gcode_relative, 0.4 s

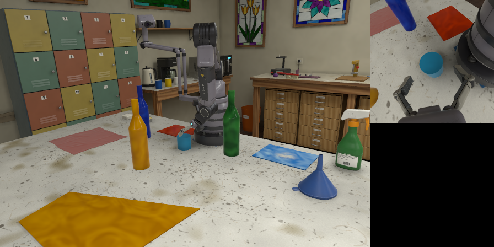R 187 -1 87, -17 -72 -68, -97 22 1, 88. Camera 1031 778 481, -70 -66 -29, -68 74 -5

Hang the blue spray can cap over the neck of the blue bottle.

G91 G1 X-9.0 Y-33.0 Z-32.8
